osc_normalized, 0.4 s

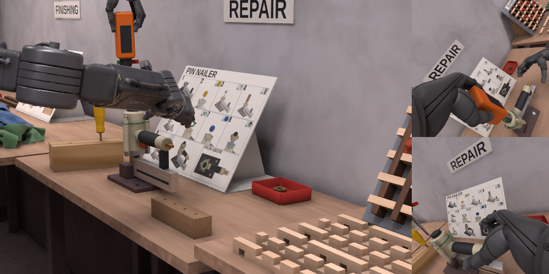R 475 -237 195, -1 88 -47, 100 1 0, 71, tips 13 -3 105, 17 81 106, 4 81 105, -11 82 102, -23 82 89. L 466 -76 383, 3 2 -100, -92 39 -2, 36, tips 14 -12 105, 20 -61 106, 3 -60 105, -10 -59 101, -24 -55 92. Base. Camera -239 -1509 422, 53 82 -19, 84 -54 0

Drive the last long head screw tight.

[0.000, 0.000, 0.000, 0.000, 0.000, 0.000, -0.77, 0.000, 0.000, 0.000, 0.000, 0.000, 0.000, 0.000, 0.000, 0.000, 0.000, 0.000, 0.000, 0.000, 0.000, 0.000, -0.004, -0.004, -0.009, 0.000, 0.000, 0.000, 0.49, 0.000, 0.000, 0.000, 0.000, 0.000, 0.000, 0.000, 0.000, 0.000, 0.000, 0.000, 0.000, 0.000, 0.000, 0.000, 0.000, 0.000, 0.000]
